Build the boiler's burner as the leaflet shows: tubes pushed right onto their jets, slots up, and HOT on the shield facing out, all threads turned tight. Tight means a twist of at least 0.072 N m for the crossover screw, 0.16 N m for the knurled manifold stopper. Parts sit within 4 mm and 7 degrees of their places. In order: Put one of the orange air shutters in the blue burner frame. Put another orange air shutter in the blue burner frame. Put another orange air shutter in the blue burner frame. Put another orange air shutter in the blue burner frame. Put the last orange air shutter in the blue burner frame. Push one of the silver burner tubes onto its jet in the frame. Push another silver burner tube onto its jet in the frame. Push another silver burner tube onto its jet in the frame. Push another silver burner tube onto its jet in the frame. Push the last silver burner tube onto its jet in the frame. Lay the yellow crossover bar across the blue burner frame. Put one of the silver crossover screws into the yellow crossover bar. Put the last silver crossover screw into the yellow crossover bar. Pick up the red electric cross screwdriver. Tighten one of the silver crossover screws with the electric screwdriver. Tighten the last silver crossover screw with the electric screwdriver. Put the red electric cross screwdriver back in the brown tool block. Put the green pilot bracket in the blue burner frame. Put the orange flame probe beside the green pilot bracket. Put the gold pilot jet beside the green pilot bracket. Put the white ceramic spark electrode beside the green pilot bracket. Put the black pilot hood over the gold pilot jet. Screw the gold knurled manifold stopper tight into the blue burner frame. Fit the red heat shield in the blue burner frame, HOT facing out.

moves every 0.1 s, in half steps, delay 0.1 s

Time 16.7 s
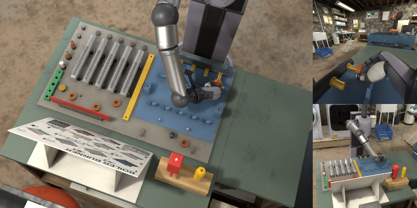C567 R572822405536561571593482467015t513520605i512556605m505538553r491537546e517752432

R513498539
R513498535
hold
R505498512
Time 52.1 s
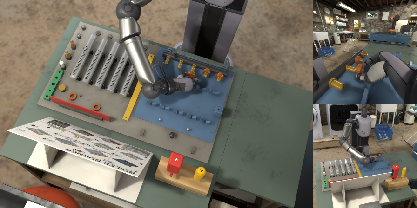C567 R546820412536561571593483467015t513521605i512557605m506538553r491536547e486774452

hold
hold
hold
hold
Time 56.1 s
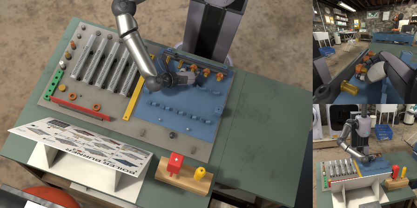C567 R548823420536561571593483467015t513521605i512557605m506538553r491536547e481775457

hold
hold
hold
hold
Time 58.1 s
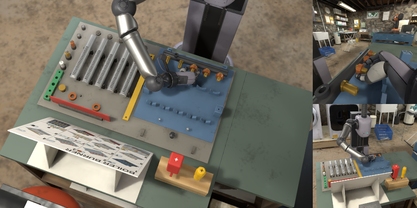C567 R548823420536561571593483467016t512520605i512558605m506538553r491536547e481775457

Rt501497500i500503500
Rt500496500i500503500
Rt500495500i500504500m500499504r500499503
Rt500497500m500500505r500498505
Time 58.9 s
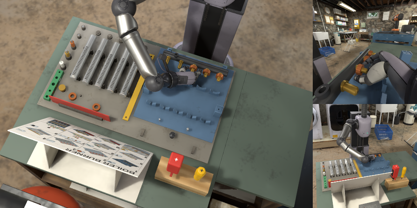C567 R548823420536561571593483467024t513514605i512564605m506537561r491534554e481775457

Rm500500502
hold
hold
hold
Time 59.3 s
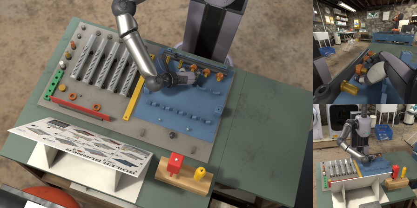C567 R548823420536561571593483467024t513514605i512564605m506537562r491534555e481775457

hold
hold
hold
hold
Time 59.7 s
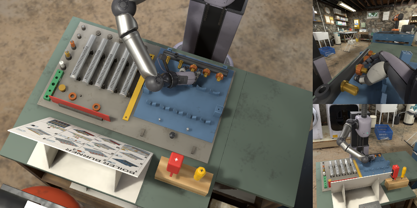C567 R548823420536561571593483467024t513514605i512564605m506537562r491534555e481775457

hold
hold
hold
hold
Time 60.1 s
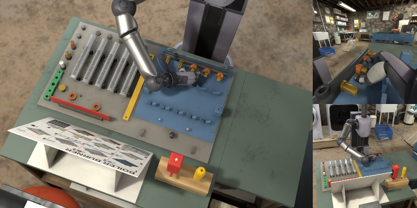C567 R548823420536561571593483467024t513514605i512564605m506537562r491534555e481775457

hold
hold
hold
hold
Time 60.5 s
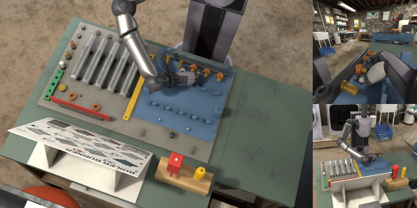C567 R548823420536561571593483467024t513514605i512564605m506537562r491534555e481775457

hold
hold
hold
hold
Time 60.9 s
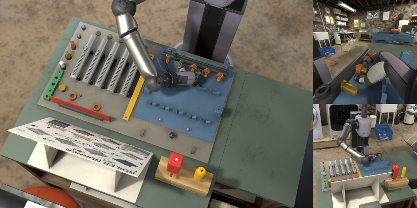C567 R548823420536561571593483467024t513514605i512564605m506537562r491534555e481775457

hold
hold
hold
hold
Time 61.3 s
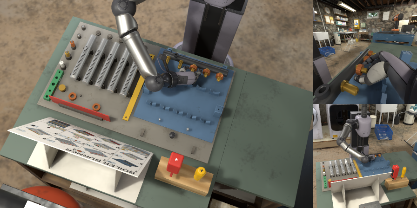C567 R548823420536561571593483467024t513514605i512564605m506537562r491534555e481775457

hold
hold
hold
hold
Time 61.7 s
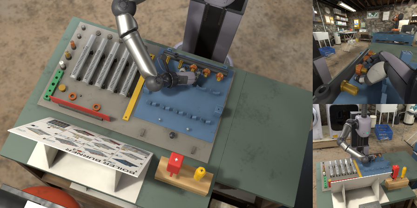C567 R548823420536561571593483467024t513514605i512564605m506537562r491534555e481775457

hold
hold
hold
hold
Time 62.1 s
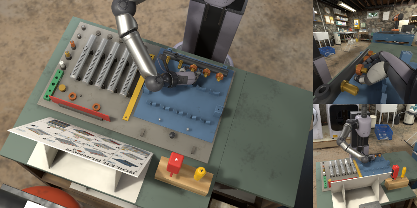C567 R548823420536561571593483467024t513514605i512564605m506537562r491534555e481775457

hold
hold
hold
hold
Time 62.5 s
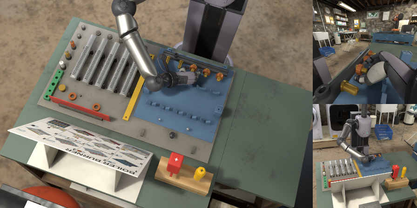C567 R548823420536561571593483467024t513514605i512564605m506537562r491534555e481775457

hold
hold
hold
hold
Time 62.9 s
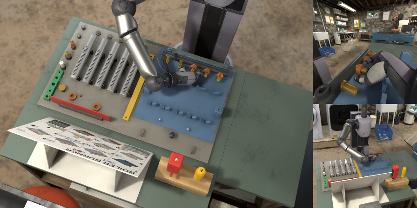C567 R548823420536561571593483467024t513514605i512564605m506537562r491534555e481775457

R501492496t500498500i500503500
R500482492
R496466484
R492450479498500501500
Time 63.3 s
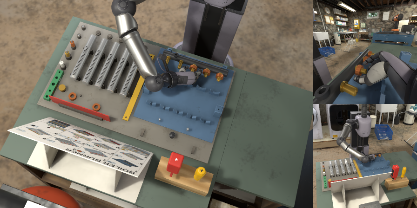C567 R548821419536561571593483467027t513513605i512567605m506537562r491534555e481774457

R477438472493502504500
R458436467485504510500
R426444462472508519500
R398456458459512526500
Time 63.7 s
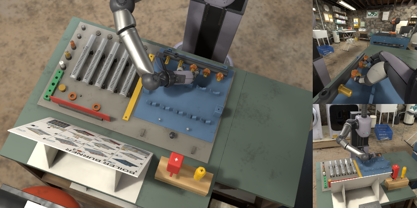C567 R542812414535567565593485466027t513512605i512567605m506537562r491534555e479768457

R374470455447514532500e456452552
R358482452441516537500
R350490450436518540500
R346492449436518542500
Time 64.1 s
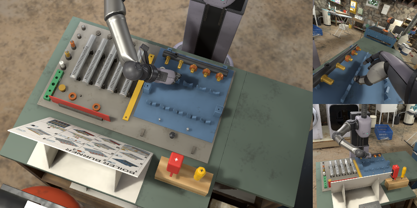C567 R520809405525589539592491462027t513512605i512567605m506537562r491534555e472760466

R346494449435518544500
R346496449435518544500
R347496447435518544500
R347498447433518543500
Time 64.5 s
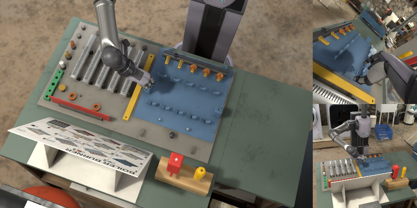C567 R495809396505600503589498454027t513512605i512567605m506537562r491534555e468757476

R347500447433518543500
R348502449436516542500
R360512453441516539500
R377524458448514535500e497530524
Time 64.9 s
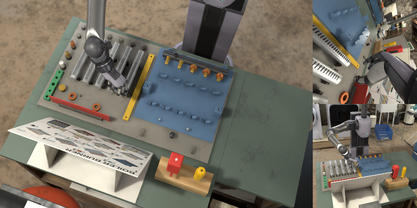C567 R469809387481593469585500447027t513512605i512567605m506537562r491534555e466757483

R405538468459512527500e499536512
R435548479471508521500
R464548487
R485540494492502506500
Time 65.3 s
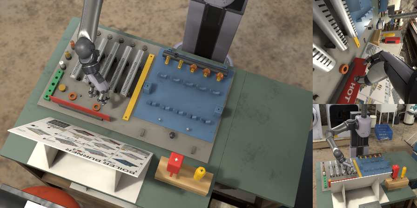C567 R456815382468583454582500443027t513512605i512567605m506537562r491534555e466762484

R499526498
hold
hold
hold
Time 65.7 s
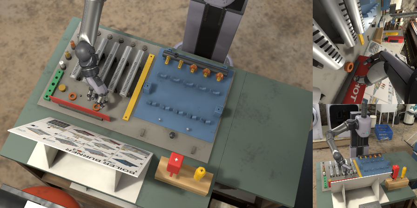C567 R455819381467582453582500442027t513512605i512567605m506537562r491534555e466764483

hold
R502498501
hold
hold
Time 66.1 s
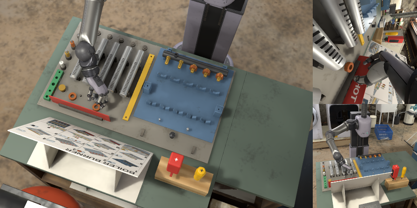C567 R455819381467582453582500442027t513512605i512567605m506537562r491534555e466764483

hold
hold
hold
hold
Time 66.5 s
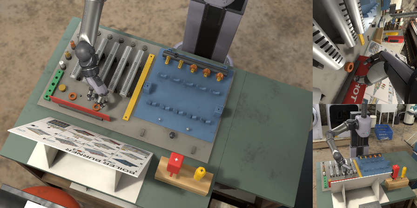C567 R455819381467582453582500442027t513512605i512567605m506537562r491534555e466764483

hold
hold
hold
hold
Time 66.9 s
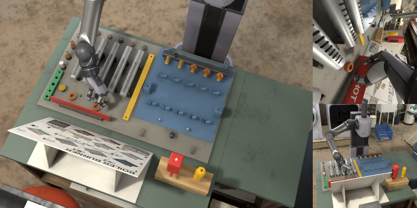C567 R455819381467582453582500442027t513512605i512567605m506537562r491534555e466764483

hold
hold
hold
hold
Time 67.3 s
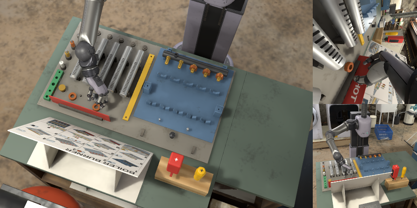C567 R455819381467582453582500442027t513512605i512567605m506537562r491534555e466764483

hold
hold
hold
hold
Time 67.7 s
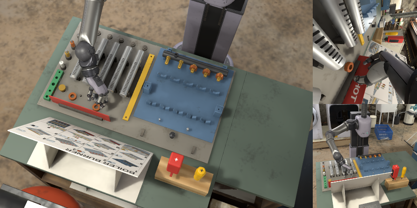C567 R455819381467582453582500442027t513512605i512567605m506537562r491534555e466764483

hold
hold
hold
hold
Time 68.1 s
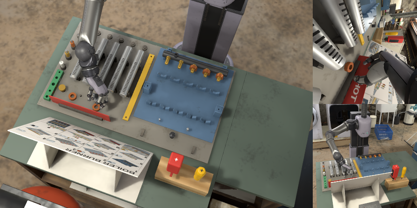C567 R455819381467582453582500442027t513512605i512567605m506537562r491534555e466764483

hold
hold
hold
hold
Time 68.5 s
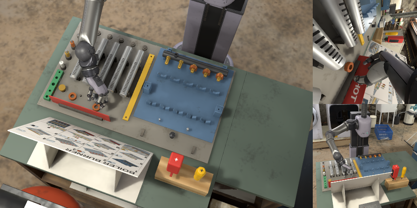C567 R455819381467582453582500442027t513512605i512567605m506537562r491534555e466764483

hold
hold
hold
hold
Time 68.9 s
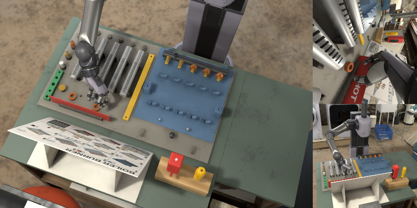C567 R455819381467582453582500442027t513512605i512567605m506537562r491534555e466764483

hold
hold
hold
hold
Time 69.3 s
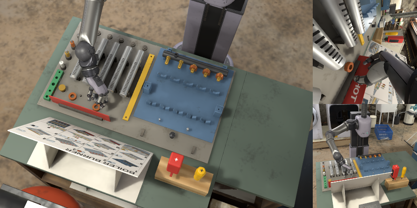C567 R455819381467582453582500442027t513512605i512567605m506537562r491534555e466764483

hold
hold
R502506501
R502518501
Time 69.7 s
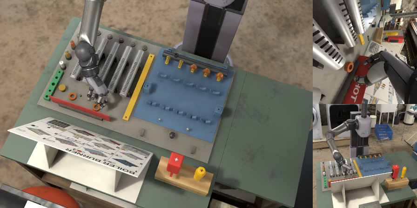C567 R455819381467582453582500442027t513512605i512567605m506537562r491534555e466764483

R502536501
R502548501
R502548501
R502540501
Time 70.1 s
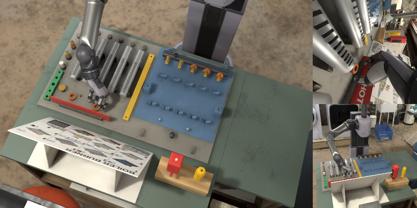C567 R455826381467582453582500442027t513512605i512567605m506537562r491534555e467767482

hold
hold
hold
hold
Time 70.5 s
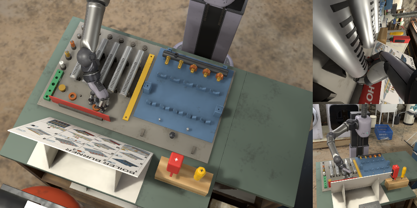C567 R455829381467582453582500442027t513512605i512567605m506537562r491534555e467768481

hold
hold
R502498501
hold
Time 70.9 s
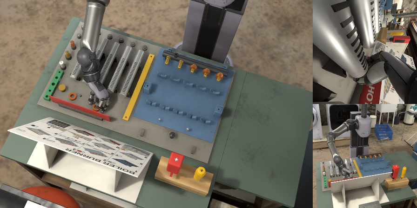C567 R455829381467582453582500442027t513512605i512567605m506537562r491534555e467768481

hold
hold
hold
Rt500505500i500495500
